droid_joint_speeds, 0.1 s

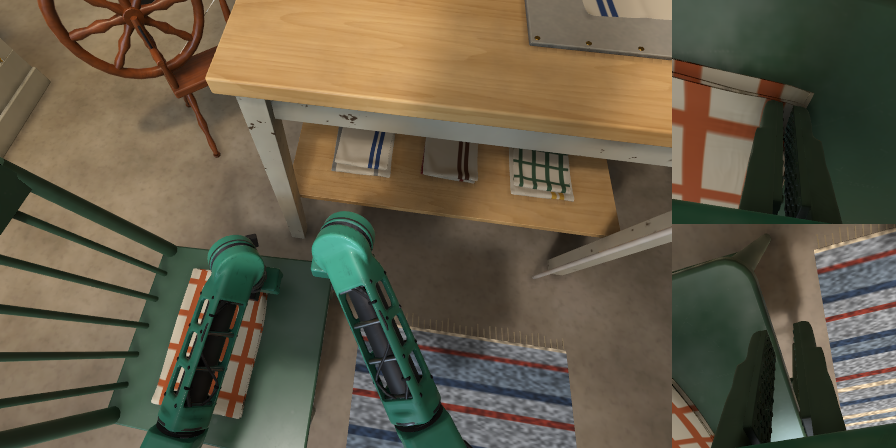R joints -33 -9 42 70 46 -129 -101, 395 17 539, 0 0 -100, 1 -100 0, 16. L joints -6 -16 13 100 40 -119 -134, 361 202 454, 0 1 -100, 0 -100 -1, 5. Torso joints 27. Base. Camera 256 9 1224, 36 5 -93, 15 -99 0

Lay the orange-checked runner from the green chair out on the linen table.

[0.00, 0.00, 0.00, 0.00, 0.00, 0.00, 0.00, 0.85, 0.07, -0.07, 0.05, 0.10, 0.07, -0.13, 0.01, 0.94, 0.000, 0.000, 0.000, 0.00]
